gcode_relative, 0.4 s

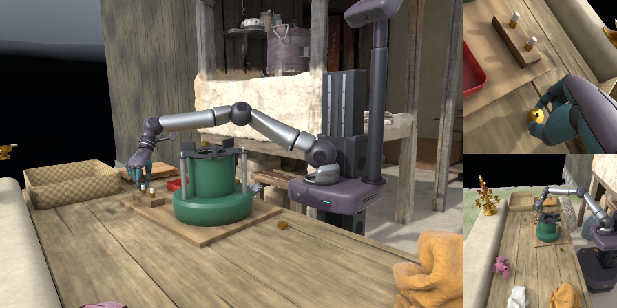R 609 -384 25, 0 0 -100, 88 47 0, 10, tips 15 29 124, 16 64 126, 7 45 63, -10 42 56, -22 42 51. Base. Camera 1095 676 347, -64 -74 -19, -75 66 -4

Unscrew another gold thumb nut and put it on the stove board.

G91 G1 X-0.2 Y0.0 Z-4.2 A0.0 B0.0 C0.0 S0.0
M100 (thumb) 0.0 -7.5 2.2
M100 (index) -0.8 7.8 3.3
